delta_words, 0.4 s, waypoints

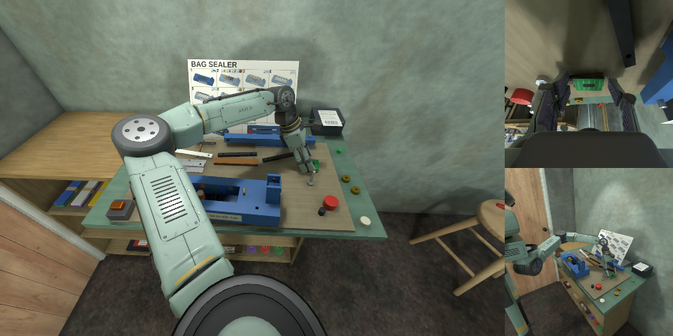R 194 480 494, 49 87 -11, 21 0 98, 65. Base. Camera 520, 0 73 69, 100 0 0

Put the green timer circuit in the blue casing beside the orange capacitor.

R down 2 close 17 B500500500
